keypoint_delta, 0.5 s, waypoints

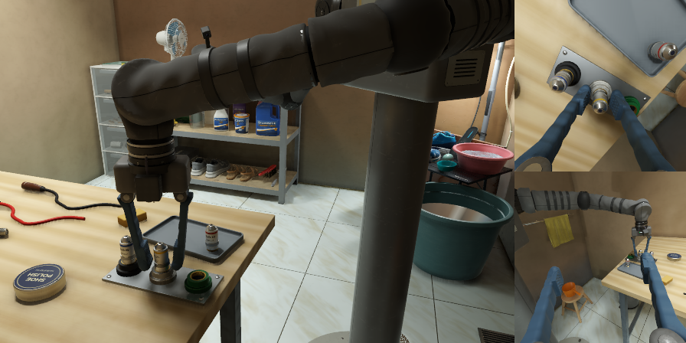R -84 123 1039, 31 7 -95, -95 -2 -32, 124. L -147 340 531, 0 100 0, 100 0 3, 32. Camera 380, 0 35 94, 100 0 0

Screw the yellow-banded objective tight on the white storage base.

R500500500 L501499500458501548538500451
